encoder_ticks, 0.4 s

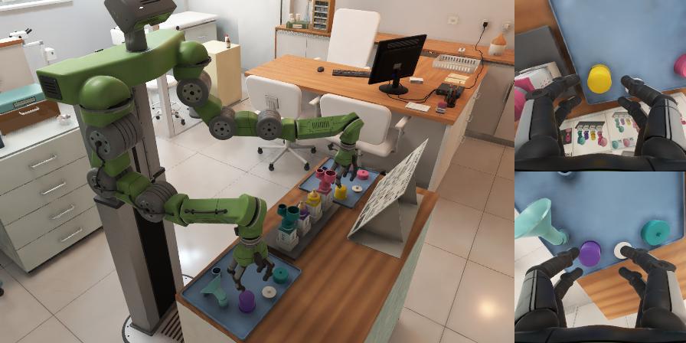R joints 0 -21 85 44 127 139 73, 491 -194 100, 0 0 -100, 58 81 0, 58, tips 18 -37 147, 18 37 146, -18 37 146, -18 -37 147. L joints 25 34 42 21 139 120 -1, 602 436 88, -1 0 -100, 43 90 -1, 58, tips 19 37 146, 18 -37 146, -18 -38 146, -18 37 146. Torso joints 761. Base. Camera 827 -850 952, -36 76 -55, 90 43 -1
2044,1812,3016,2551,3490,3632,2875,58,18,-37,147,18,37,146,-18,37,146,-18,-37,147,2327,2437,2522,2284,3631,3412,2037,58,19,37,146,18,-37,146,-18,-38,146,-18,37,146,761,0,0,2048

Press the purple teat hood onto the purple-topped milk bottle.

2087,1803,3008,2539,3525,3577,2870,58,18,-37,147,18,38,146,-18,38,146,-18,-37,147,2327,2432,2506,2306,3635,3404,2042,58,19,37,146,18,-38,146,-18,-37,146,-18,38,146,761,0,0,2048
